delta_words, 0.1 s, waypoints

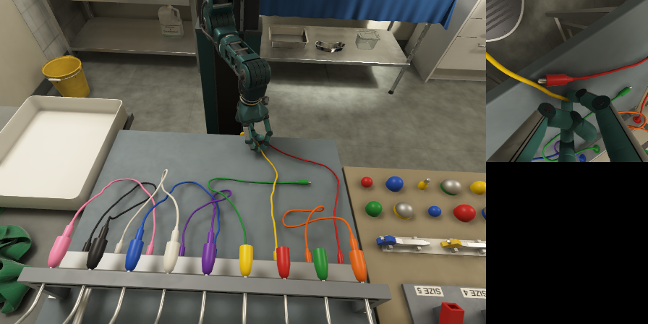R 67 652 567, 24 88 -41, 44 -47 -76, 14, tips 0 29 106, 7 4 152, -7 4 151. Base. Camera 1526, 2 79 61, 100 -3 0

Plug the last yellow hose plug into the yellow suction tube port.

R left 10 up 50 near 10 tipnear 2 ccw 5 tipright 2 close 4t500500501i485491492m506496496 B500500500
